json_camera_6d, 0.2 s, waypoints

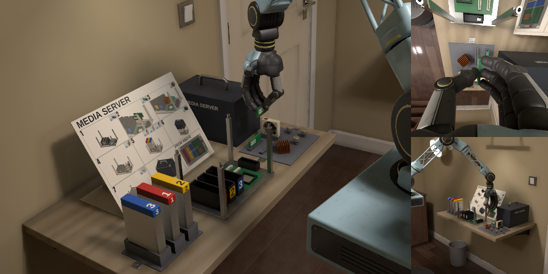R 179 -108 1524, 3 87 49, -82 -26 51, 0, tips 0 -12 175, 30 11 177, 0 11 177, -30 11 177. Base. Camera 796, -8 -88 -46
{"arm": {"position": [0.179, -0.108, 1.524], "rotation": [-0.575, 0.417, -0.704, -0.818, -0.265, 0.511], "gripper": 0.000, "thumb": [0.000, -0.012, 0.175], "index": [0.030, 0.011, 0.177], "middle": [0.000, 0.011, 0.177], "ring": [-0.030, 0.011, 0.177]}, "base": [0.000, 0.000, 0.000]}

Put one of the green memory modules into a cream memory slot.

{"arm": {"position": [0.158, -0.138, 1.489], "rotation": [-0.576, 0.414, -0.705, -0.817, -0.261, 0.514], "gripper": 0.000, "thumb": [0.000, 0.025, 0.151], "index": [0.030, -0.010, 0.167], "middle": [0.000, -0.009, 0.168], "ring": [-0.030, -0.009, 0.168]}, "base": [0.000, 0.000, 0.000]}
